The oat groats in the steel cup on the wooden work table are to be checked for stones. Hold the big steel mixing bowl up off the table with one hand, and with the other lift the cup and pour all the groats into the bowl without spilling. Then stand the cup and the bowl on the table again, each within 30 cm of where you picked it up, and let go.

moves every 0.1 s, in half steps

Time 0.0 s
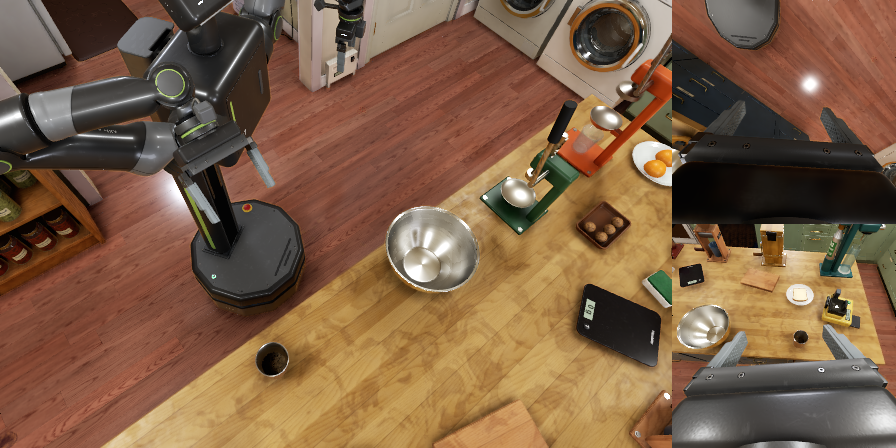C560 R464655344550562440429490430110e369627351 L516711509500600500530500595110e477611552

R498500501 L498500501
R502500499504500500500 L500500500497500499500
R508502497510500501500 L503500498492498498500
R520506494523500502500 L511500491482498497500
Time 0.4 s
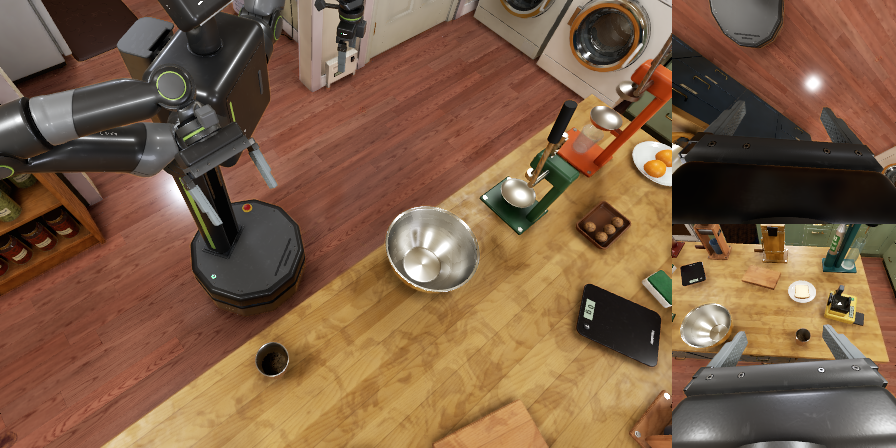C560 R466656343550566444429494430110e370627349 L517711509501600496529504596110e477614555

R534510490534502502500 L519502488472498497500
R539514487537504503500 L522506486471496495500
R535516487534504505500 L522508486473496495500
R526514486531504504500 L519506485477498498500
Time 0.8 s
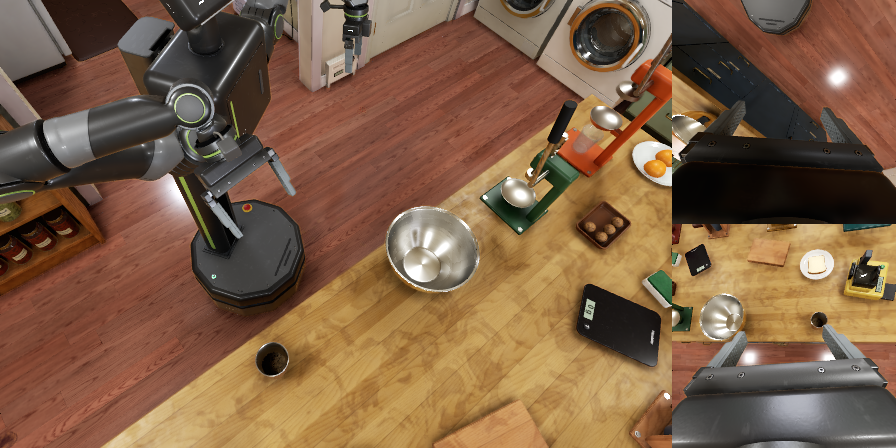C560 R474659340547579460427509432110e379628339 L521712506504597477527521594110e480635575

R524514485532504501500 L515504486479498497500e529646564
R528522477539506501500 L522508474476496496500e544686562
R538534466551510506500 L537518458465494496500
R540544458554514506500 L542522447463494497500
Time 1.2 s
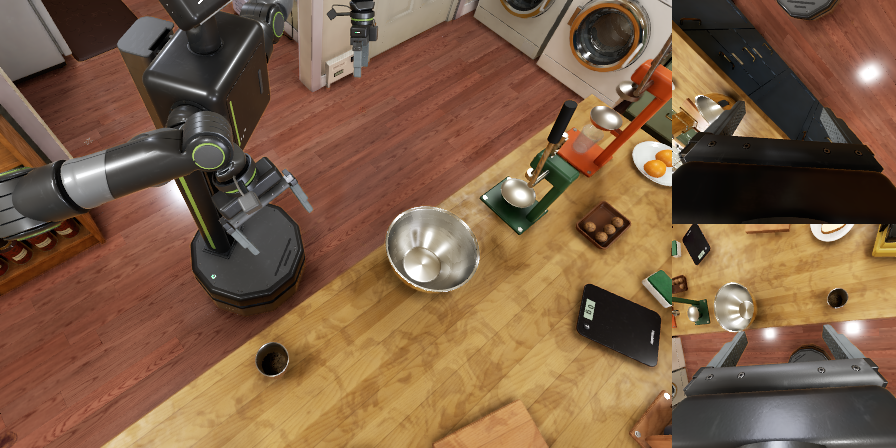C560 R482665334543590489423530444110e388634328 L529715498507588454525543587110e487669586

R531544459546514506500 L537520446473494498500
R522538464539512506500 L530516446480496498500
R517542463541514505500 L530518443480494498500
R515554457545518504500 L538522433482492497500
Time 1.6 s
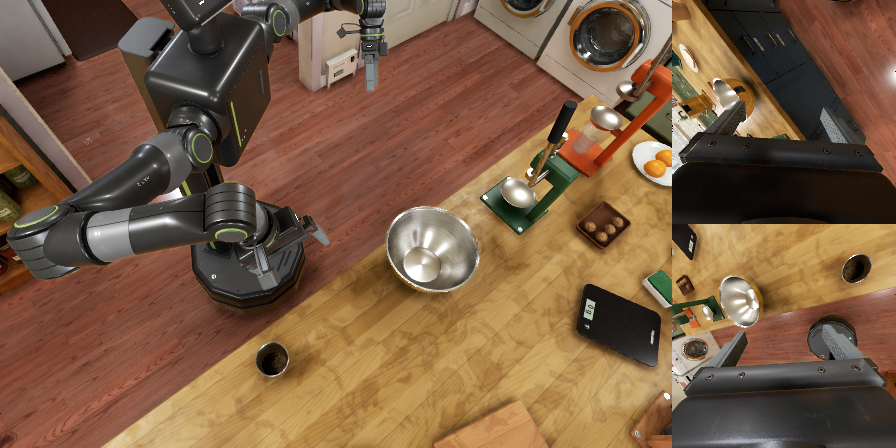C560 R488675326539591515416542465110e396645318 L537720486510579440522557579110e499705578

R516568450549522507500e525566465 L546524419485490498460
R510578441552524507500e515542479 L549526410487490499460
R501580442550526508500e508552483 L547526406489490498460
R492582446546528506500 L543524407491488496500
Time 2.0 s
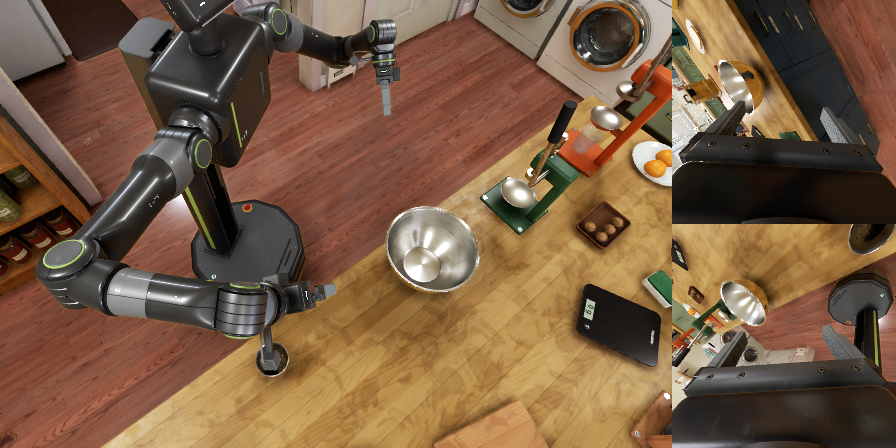C560 R491692313539582543410544499110e400659312 L548726466516573434517564575109e511736548

R482584450542528507500 L541522408492488498500
R473588453541528509500 L540524406494488499460
R468590454540530508500 L542526402497488499462
R464594454539530509500 L542526402501488502500
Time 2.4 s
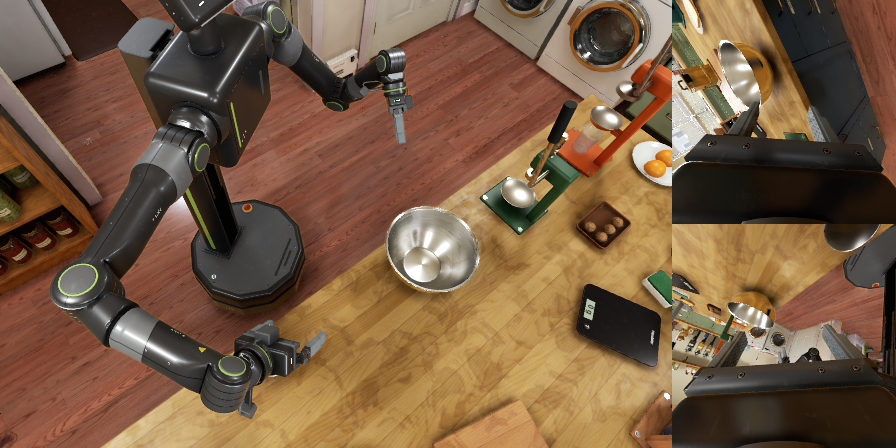C560 R486713301546568557411533532110e399673309 L558732444521571433510566574063e512750512

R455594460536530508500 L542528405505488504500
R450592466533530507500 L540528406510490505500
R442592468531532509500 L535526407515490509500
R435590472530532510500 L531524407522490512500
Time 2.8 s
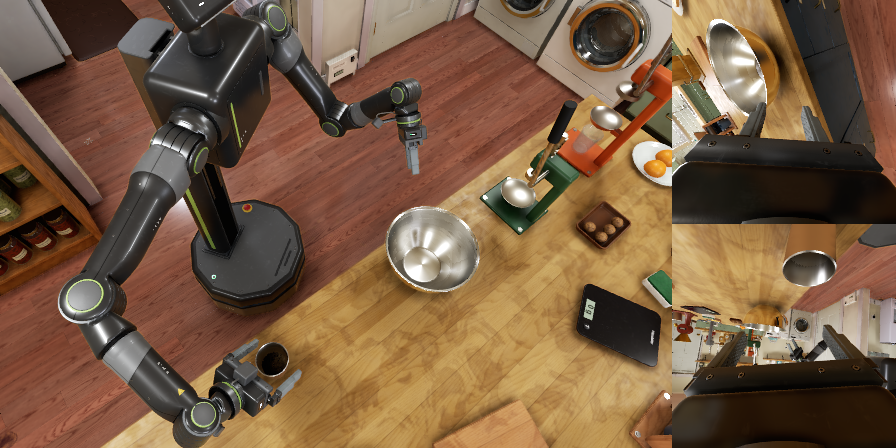C560 R475734292557555561421516559110e394688310 L566738422521579442499559581051e510748483

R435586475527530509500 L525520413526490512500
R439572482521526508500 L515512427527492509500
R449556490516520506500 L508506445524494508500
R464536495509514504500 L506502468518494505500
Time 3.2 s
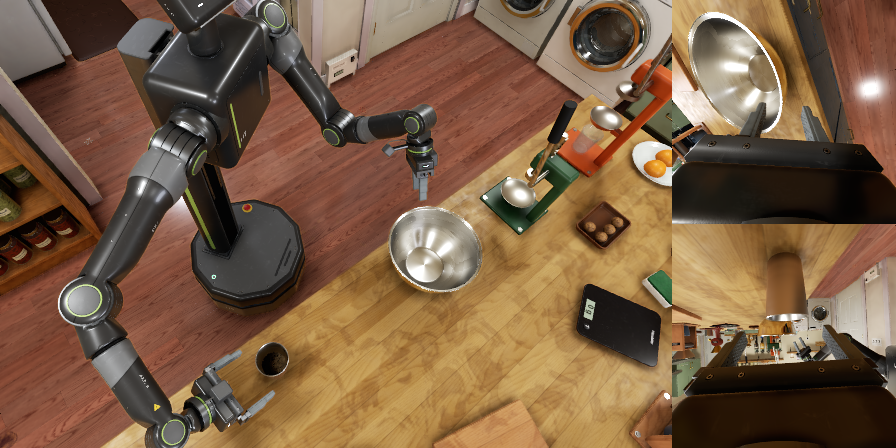C560 R463749287565549558433502574110e388697313 L569740407517590460491542590051e512736464

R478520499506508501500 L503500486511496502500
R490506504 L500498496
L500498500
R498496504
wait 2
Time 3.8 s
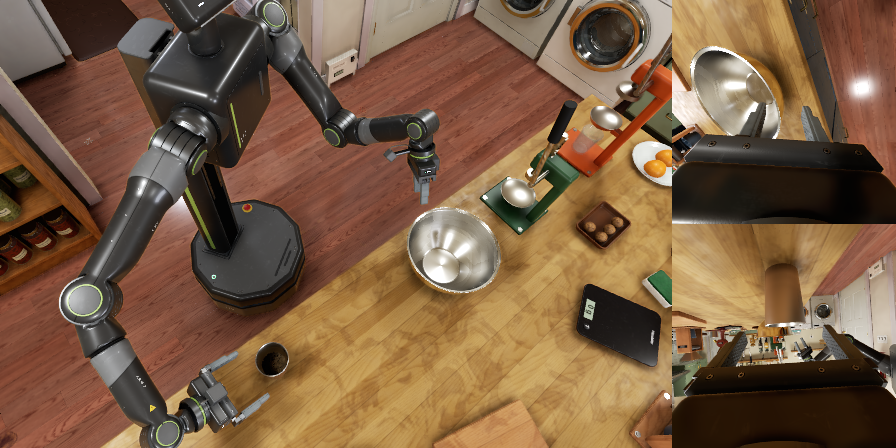C560 R461751287566548558434500575110e387700314 L570741405517591463489539591051e512733461

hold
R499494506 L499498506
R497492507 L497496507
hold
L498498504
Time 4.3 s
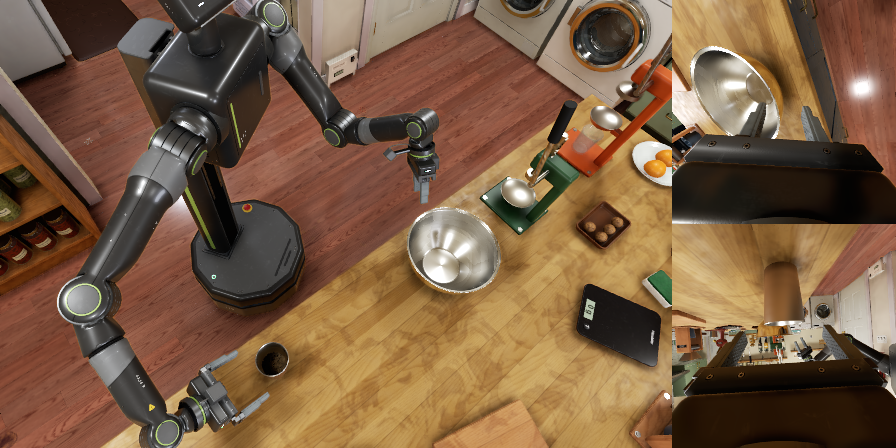C560 R461750288566548558434500575110e387699314 L569740406517591463489539591051e512734461

hold
hold
R505506511 L510498501500492500500
R515516519 L524500497499482503500
R525530529500498500500 L536510489499476506500
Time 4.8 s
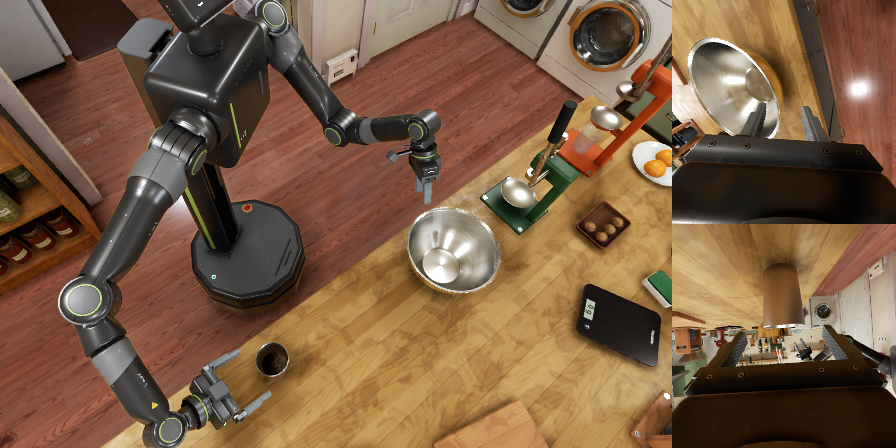C560 R463753289566548558434500575110e387700315 L572740405518592464483539590051e514732461

R534542535 L541522483497474507500
R537546536 L533536481498480504500
R534540535 L522546482499490503500
R526534531 L511546484
